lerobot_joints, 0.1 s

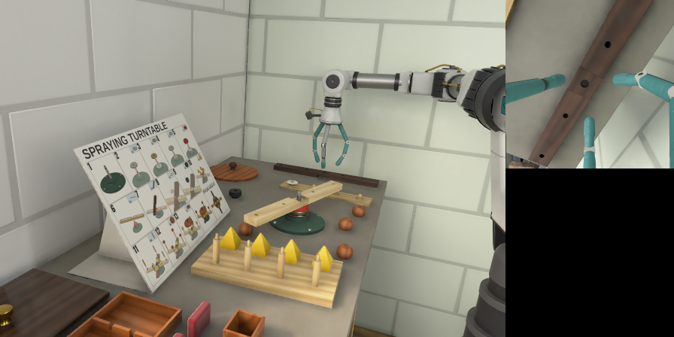R joints 108 96 -105 82 -91 88 -90, 391 -646 854, 0 0 -100, -23 -97 0, 69, tips 0 -41 199, 36 20 199, -35 20 200. Torso joints 287. Base. Camera 425 806 1270, 15 -94 -30, -98 -18 5
{"j1.pos": 108.3, "j2.pos": 96.4, "j3.pos": -105.1, "j4.pos": 82.4, "j5.pos": -91.5, "j6.pos": 87.8, "j7.pos": -90.3, "grip.pos": 40, "thumb_x.pos": 0.0, "thumb_y.pos": -41.3, "thumb_z.pos": 199.3, "index_x.pos": 35.5, "index_y.pos": 20.3, "index_z.pos": 199.3, "middle_x.pos": -35.5, "middle_y.pos": 20.2, "middle_z.pos": 199.7, "t1.pos": 287.2, "forward.pos": 0.0, "left.pos": 0.0, "turn_left.pos": 0.0}

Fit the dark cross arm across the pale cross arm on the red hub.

{"j1.pos": 106.5, "j2.pos": 96.0, "j3.pos": -106.8, "j4.pos": 82.0, "j5.pos": -90.7, "j6.pos": 84.4, "j7.pos": -90.3, "grip.pos": 40, "thumb_x.pos": 0.0, "thumb_y.pos": -41.5, "thumb_z.pos": 199.3, "index_x.pos": 35.5, "index_y.pos": 20.2, "index_z.pos": 199.4, "middle_x.pos": -35.8, "middle_y.pos": 20.3, "middle_z.pos": 199.8, "t1.pos": 287.1, "forward.pos": 0.0, "left.pos": -0.1, "turn_left.pos": 0.0}
